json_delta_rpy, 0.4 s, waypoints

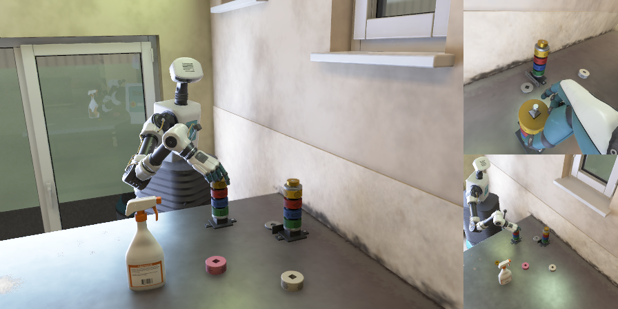R 562 -372 183, 1 47 -88, 100 -3 0, 53, tips 15 1 124, 15 93 126, 6 43 73, -10 41 63, -21 39 58. Base. Camera 1416 -1449 665, -57 78 -27, 81 58 -3

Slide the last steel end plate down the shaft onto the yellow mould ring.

{"arm": {"position": {"x": 14.3, "y": 15.3, "z": 37.4}, "rotation": {"roll": -0.6, "pitch": 0.6, "yaw": -11.7}, "thumb": {"thumb_x": -0.2, "thumb_y": -0.1, "thumb_z": 0.0}, "index": {"index_x": -0.2, "index_y": -0.1, "index_z": -0.1}, "middle": {"middle_x": 0.0, "middle_y": 0.1, "middle_z": 0.5}, "ring": {"ring_x": 0.0, "ring_y": -0.7, "ring_z": 2.4}, "little": {"little_x": 0.4, "little_y": -0.3, "little_z": 1.6}}, "base": {"forward": 0.1, "left": -0.1, "turn_left": 0.0}}
